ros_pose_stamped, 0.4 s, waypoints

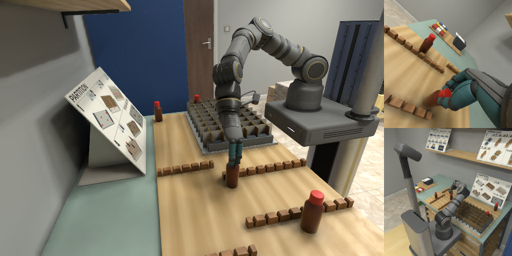R 491 331 93, 0 0 -100, 26 97 0, 16, tips 14 24 105, 18 53 105, 4 53 105. Base. Camera 662 751 402, -15 -89 -44, -98 19 -5
pose: {position: {x: 0.4906, y: 0.3308, z: 0.0931}, orientation: {x: 0.131, y: 0.991, z: -0.001, w: 0.001}}
gripper: {position: 0.0157}
thumb: {thumb_x: 0.0136, thumb_y: 0.0245, thumb_z: 0.1047}
index: {index_x: 0.0179, index_y: 0.0527, index_z: 0.1055}
middle: {middle_x: 0.0037, middle_y: 0.0528, middle_z: 0.1046}
base: {forward: 0.0000, left: 0.0000, turn_left: 0.000}

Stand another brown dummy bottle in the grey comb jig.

pose: {position: {x: 0.4874, y: 0.3181, z: 0.1351}, orientation: {x: 0.131, y: 0.991, z: -0.001, w: 0.001}}
gripper: {position: 0.0022}
thumb: {thumb_x: 0.0147, thumb_y: 0.0397, thumb_z: 0.1001}
index: {index_x: 0.0176, index_y: 0.0440, index_z: 0.1027}
middle: {middle_x: 0.0041, middle_y: 0.0489, middle_z: 0.1034}
base: {forward: 0.0000, left: 0.0004, turn_left: 0.000}
